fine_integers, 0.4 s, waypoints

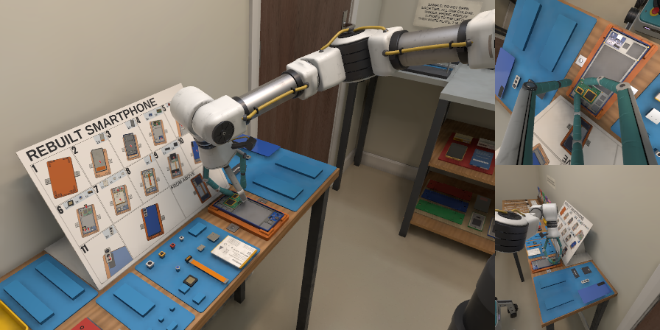R 574 -128 30, -8 -41 -91, 3 91 -41, 30, tips 0 -20 200, 19 11 200, -19 10 200. Base. Camera 149 524 612, 44 -72 -54, -85 -53 1
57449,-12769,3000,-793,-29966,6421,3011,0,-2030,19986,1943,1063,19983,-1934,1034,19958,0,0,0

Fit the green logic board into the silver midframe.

57643,-12584,2940,-762,-30261,6422,1530,0,-2050,19991,994,911,19731,-990,895,19754,-1,-7,1
